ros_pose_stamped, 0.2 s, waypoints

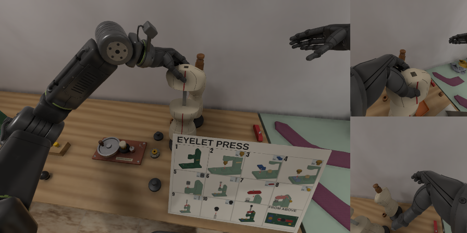R 563 -299 443, 11 80 -59, 99 -14 0, 81, tips 13 -22 96, 18 101 97, 4 102 98, -11 102 95, -24 98 78. L 522 4 381, -13 -76 -64, -99 17 0, 49, tips 12 -4 105, 17 -63 105, 4 -68 105, -10 -70 102, -23 -67 91. Base. Camera 134 5 599, 69 5 -73, 8 -100 0
right_pose: {position: {x: 0.5628, y: -0.2993, z: 0.4425}, orientation: {x: -0.672, y: -0.585, z: -0.344, w: 0.298}}
right_gripper: {position: 0.0806}
right_thumb: {thumb_x: 0.0130, thumb_y: -0.0222, thumb_z: 0.0963}
right_index: {index_x: 0.0179, index_y: 0.1012, index_z: 0.0971}
right_middle: {middle_x: 0.0037, middle_y: 0.1016, middle_z: 0.0983}
right_ring: {ring_x: -0.0108, ring_y: 0.1018, ring_z: 0.0953}
right_little: {little_x: -0.0237, little_y: 0.0976, little_z: 0.0782}
left_pose: {position: {x: 0.5219, y: 0.0045, z: 0.3813}, orientation: {x: 0.583, y: -0.691, z: 0.275, w: 0.327}}
left_gripper: {position: 0.0486}
left_thumb: {thumb_x: 0.0120, thumb_y: -0.0042, thumb_z: 0.1046}
left_index: {index_x: 0.0174, index_y: -0.0629, index_z: 0.1050}
left_middle: {middle_x: 0.0039, middle_y: -0.0678, middle_z: 0.1051}
left_ring: {ring_x: -0.0102, ring_y: -0.0701, ring_z: 0.1022}
left_little: {little_x: -0.0234, little_y: -0.0665, little_z: 0.0914}
base: {forward: 0.0000, left: 0.0000, turn_left: 0.000}

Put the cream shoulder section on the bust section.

right_pose: {position: {x: 0.5626, y: -0.2991, z: 0.4426}, orientation: {x: -0.672, y: -0.585, z: -0.343, w: 0.297}}
right_thumb: {thumb_x: 0.0129, thumb_y: -0.0223, thumb_z: 0.0962}
right_index: {index_x: 0.0180, index_y: 0.1019, index_z: 0.0966}
right_middle: {middle_x: 0.0038, middle_y: 0.1017, middle_z: 0.0983}
right_ring: {ring_x: -0.0107, ring_y: 0.1017, ring_z: 0.0947}
right_little: {little_x: -0.0240, little_y: 0.0989, little_z: 0.0777}
left_pose: {position: {x: 0.5220, y: 0.0044, z: 0.3747}, orientation: {x: 0.583, y: -0.691, z: 0.275, w: 0.327}}
left_gripper: {position: 0.0335}
left_thumb: {thumb_x: 0.0119, thumb_y: -0.0431, thumb_z: 0.0956}
left_index: {index_x: 0.0169, index_y: -0.0448, index_z: 0.1000}
left_middle: {middle_x: 0.0037, middle_y: -0.0580, middle_z: 0.1026}
left_ring: {ring_x: -0.0105, ring_y: -0.0653, ring_z: 0.1013}
left_little: {little_x: -0.0224, little_y: -0.0627, little_z: 0.0916}
base: {forward: 0.0000, left: 0.0002, turn_left: 0.000}
